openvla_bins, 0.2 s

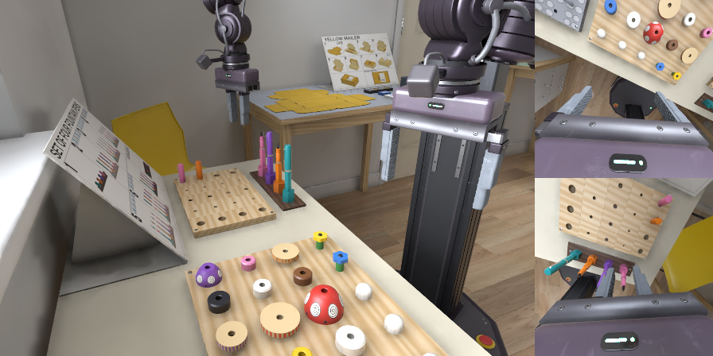R -71 -150 886, 3 91 42, -72 -27 64, 31. L 214 7 462, 4 91 42, -69 -28 67, 110. Camera 1133, -3 -91 -42

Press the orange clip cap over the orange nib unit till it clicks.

94 144 139 128 128 128 73 128 128 128 128 128 128 255
